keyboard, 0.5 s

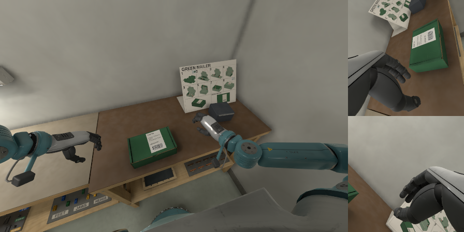R 106 415 332, -32 73 60, -41 -68 61, 23, tips 15 28 124, 21 65 125, 4 66 125. L -311 407 194, -3 100 -1, -56 -2 -83, 42, tips 15 -18 124, 21 -75 126, 4 -76 125. Base. Head -16 47. Camera 585, 0 73 68, 100 0 0

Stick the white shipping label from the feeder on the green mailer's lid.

esc
